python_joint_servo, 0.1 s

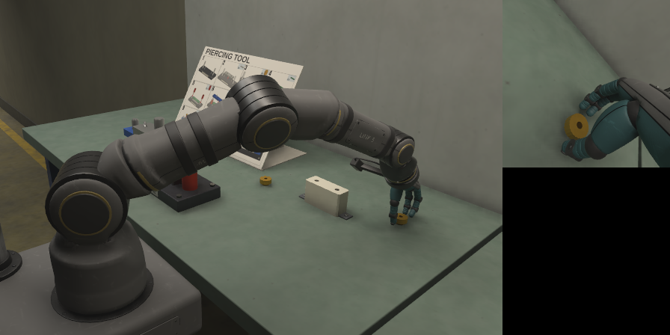R joints 30 60 27 61 -18 28 -11, 673 -128 18, 0 0 -100, 100 2 0, 45, tips 13 10 105, 20 68 105, 5 68 105. Torso joints 545. Base. Camera -139 -573 500, 60 70 -40, 77 -64 2
arm.servo_j([0.526, 1.039, 0.465, 1.068, -0.312, 0.486, -0.189])
arm.gripper.move(0.045)
arm.move_thumb(0.013, 0.010, 0.105)
arm.move_index(0.020, 0.068, 0.105)
arm.move_middle(0.005, 0.068, 0.105)
torso.move(0.545)
base.move(0.000, 0.000, 0.000)

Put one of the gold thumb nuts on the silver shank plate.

arm.servo_j([0.527, 1.039, 0.465, 1.069, -0.312, 0.484, -0.189])
arm.gripper.move(0.042)
arm.move_thumb(0.013, 0.013, 0.105)
arm.move_index(0.020, 0.065, 0.105)
arm.move_middle(0.005, 0.065, 0.105)
